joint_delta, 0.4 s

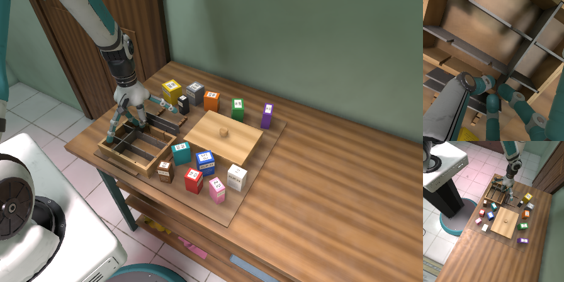R joints -39 42 107 -6 36 -34, 447 297 77, -3 -11 -99, 20 97 -11, 14, tips 0 -10 146, 112 -36 129, 9 11 147, -13 16 146, -112 -36 129. Torso joints 752. Base. Camera 149 -304 685, 48 46 -75, 68 -73 -1

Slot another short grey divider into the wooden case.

R547551397553597778497t500498501i500500500m500500500r505495500l500500500 B500500500
